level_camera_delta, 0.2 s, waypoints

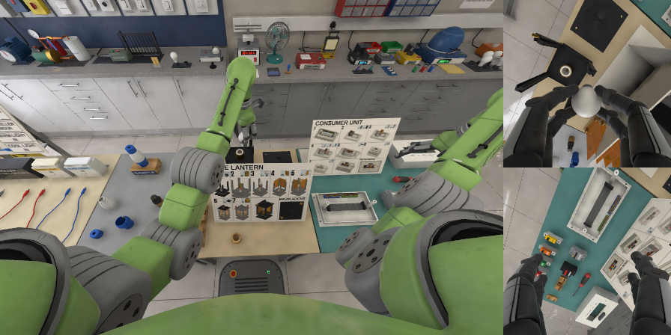R 586 481 321, 0 100 0, -55 0 84, 126, tips 18 -74 147, 18 74 147, -18 74 147, -18 -74 147. L -31 506 493, 0 100 -1, 55 -1 -83, 22, tips 19 18 146, 18 -20 146, -18 -21 147, -18 20 146. Base. Head -2 56. Camera 797, 0 83 55, 100 0 0

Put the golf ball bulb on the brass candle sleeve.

R501500499500500500500i500500500m500500500r500500500 L478545532501474500485t499484493i502522491m502525489r502476490 B500500500
